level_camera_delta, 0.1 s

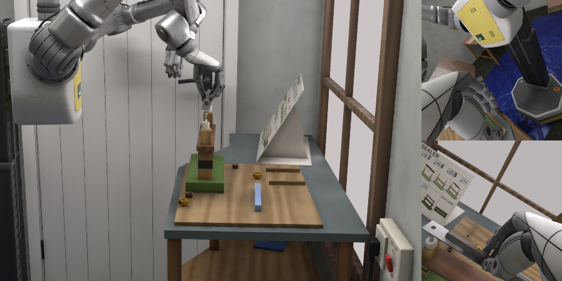R -3 331 1882, 1 99 13, 100 -1 -1, 5, tips 17 39 134, 25 60 136, 6 61 134, -12 60 131. L -117 304 2157, 1 100 0, 41 0 91, 33, tips 15 -26 134, 25 -75 135, 6 -76 135, -11 -76 131. Camera 609, 0 25 97, 100 -1 0

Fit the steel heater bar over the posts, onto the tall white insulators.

R499502500500499500495t499520493i497487494m500498499r500496498 L500500500500500500501t500500500m500500500
